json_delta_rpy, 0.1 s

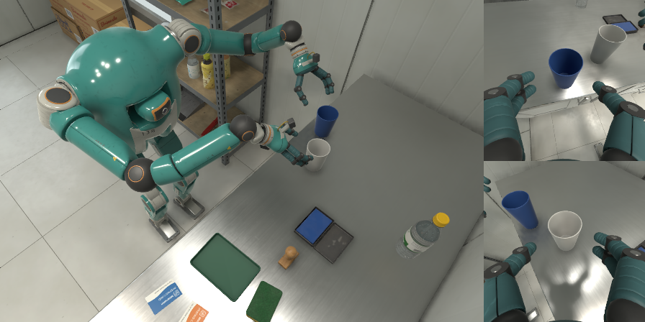R 599 218 128, 40 68 -62, 86 -51 -1, 88, tips 0 -53 145, 12 53 146, -12 53 146. L 503 439 125, 76 -20 -63, -26 -97 -1, 89, tips 0 53 145, 12 -53 146, -12 -53 146. Camera 889 -351 930, -39 41 -82, 72 69 0

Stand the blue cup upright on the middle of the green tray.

{"right": {"position": {"x": 6.9, "y": 10.0, "z": -8.5}, "grip": 0.64}, "left": {"position": {"x": 11.2, "y": -3.9, "z": -8.9}, "grip": 0.64}}
